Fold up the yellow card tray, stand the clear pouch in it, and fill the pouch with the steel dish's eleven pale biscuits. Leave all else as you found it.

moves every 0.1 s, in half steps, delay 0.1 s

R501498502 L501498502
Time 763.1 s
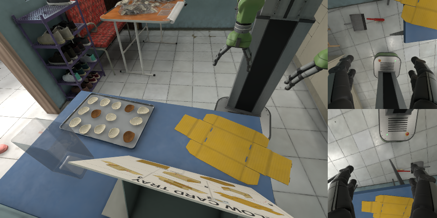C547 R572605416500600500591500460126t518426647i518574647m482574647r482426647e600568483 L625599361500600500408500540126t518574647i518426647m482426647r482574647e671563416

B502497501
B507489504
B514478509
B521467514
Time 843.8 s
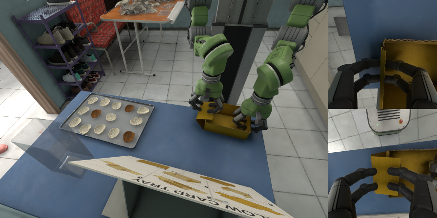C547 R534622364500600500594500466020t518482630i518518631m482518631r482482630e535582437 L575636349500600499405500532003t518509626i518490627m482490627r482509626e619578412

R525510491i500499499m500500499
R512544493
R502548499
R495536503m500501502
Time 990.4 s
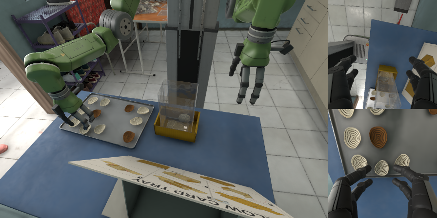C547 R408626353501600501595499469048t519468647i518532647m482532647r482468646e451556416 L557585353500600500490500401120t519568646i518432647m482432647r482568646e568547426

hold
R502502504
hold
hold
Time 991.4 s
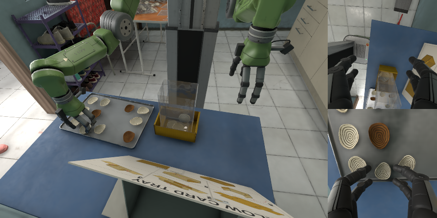C547 R408630353500600500595500469048t519468647i518532647m482532647r482467646e451557416 L557585353500600500490500401120t519568646i518432647m482432647r482568646e568547426

R504530500
R504524500t500505500i500495500m500495500r500504500
R503508501t500505500i500495500m500494500r500504500
Rt500505500i500495500m500495500r500504500
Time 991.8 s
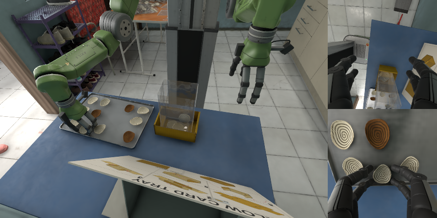C547 R408634353500600501595500469039t519473647i518528647m482528647r482471646e451557415 L557585353500600500490500401120t519568646i518432647m482432647r482568646e568547426

Rt500505500i500495500m500495500r500504500
Rt500505500i500495500m500495500r500504500
Rt500505500i500495500m500495500r500504500
Rt500502499i500496499m500496499
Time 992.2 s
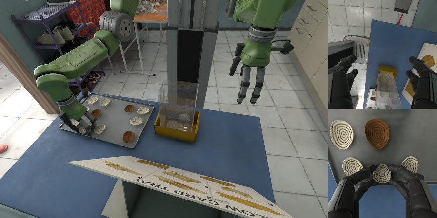C547 R408634353500600500595500469028t519479647i518523647m482524647r482475646e451557416 L557585353500600500490500401120t519568646i518432647m482432647r482568646e568547426

hold
hold
R501498502i500497499
R501486502
R503466501
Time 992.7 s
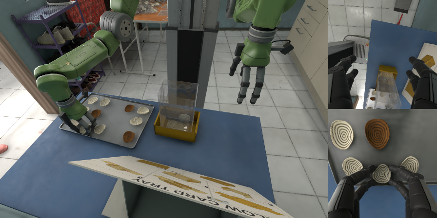C547 R408634353500600500595500469028t519478646i518522647m482523647r482475647e451557416 L557585353500600500490500401120t519568646i518432647m482432647r482568646e568547426

R516434501
R538410503
R567404503500498500500
R594412503
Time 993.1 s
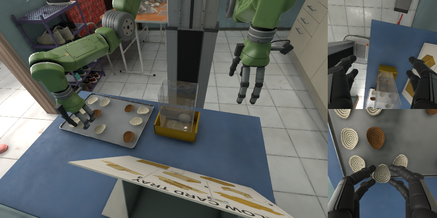C547 R412622353500600500595500469028t519478646i518522647m482523647r482475647e453557418 L557585353500600500490500401120t519568646i518432647m482432647r482568646e568547426

R607418502
R612420502502498499500
R610422503
R610422503503498496500
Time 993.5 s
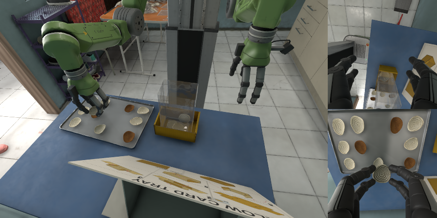C547 R429606353499600499595501470028t519478646i518522647m482523647r482475647e462556424 L557585354500600500490500401120t519568646i518432647m482432647r482568646e568547426

R612422502
R612422502501498497500
R615428503
R617436504502498499500
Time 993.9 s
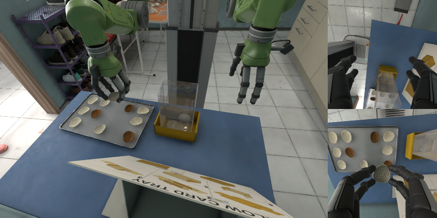C547 R455588353499600499596500471028t519478646i518522647m482523647r482475647e468551426 L557585353500600500490500401120t519568646i518432647m482432647r482568646e568547426

R616454502
R612472502501498497500
R611488505501498497500
R611496505501498497500
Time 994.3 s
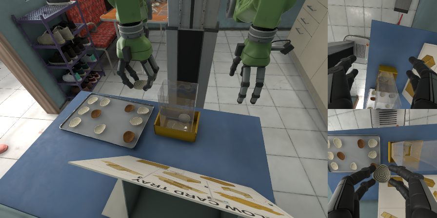C547 R476578354499600500596501472028t519478646i518522647m482523647r482475647e474544425 L557585353500600500490500401120t519568646i518432647m482432647r482568646e568547426

R611504505
R604516504501498497500
R572552503
R536586504
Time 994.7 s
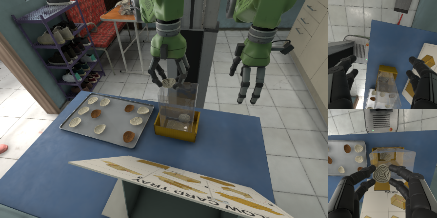C547 R501579354499600500596501473028t519478646i518522647m482523647r482475647e480544423 L557585353500600500490500401120t519568646i518432647m482432647r482568646e568547426

R511606503
R501608502
R499598503
R499578503
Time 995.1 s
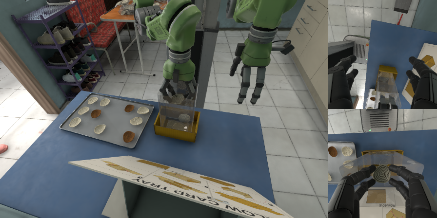C547 R506599354500600501596501474028t519478646i518522647m482523647r482475647e481558423 L557585353500600500490500401120t519568646i518432647m482432647r482568646e568547426

R499546503
hold
hold
hold
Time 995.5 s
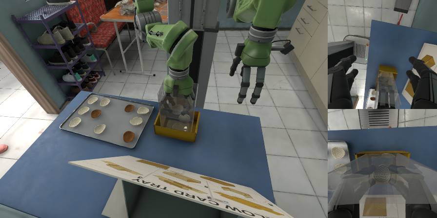C547 R506610354500600501596500474028t519478646i518522647m482523647r482475647e480562425 L557585353500600500490500401120t519568646i518432647m482432647r482568646e568547426

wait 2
R498500501
R496500502
hold
R499500503
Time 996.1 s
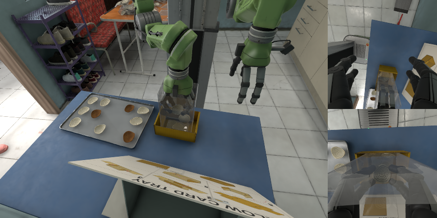C547 R506610354500600500596500474028t519478646i518522647m482523647r482475647e480562425 L557585353500600500490500401120t519568646i518432647m482432647r482568646e568547426

hold
hold
hold
hold
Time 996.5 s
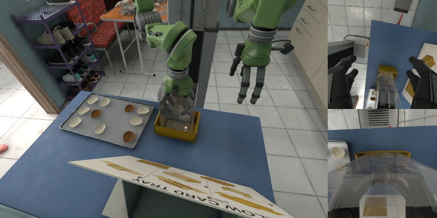C547 R506610354500600500596500474028t519478646i518522647m482523647r482475647e480562425 L557585353500600500490500401120t519568646i518432647m482432647r482568646e568547426

hold
hold
hold
hold
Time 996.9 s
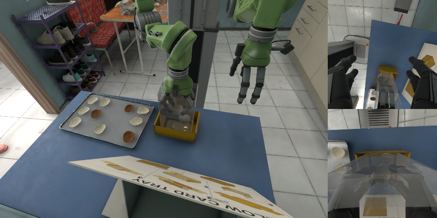C547 R506610354500600500596500474028t519478646i518522647m482523647r482475647e480562425 L557585353500600500490500401120t519568646i518432647m482432647r482568646e568547426

hold
hold
hold
hold
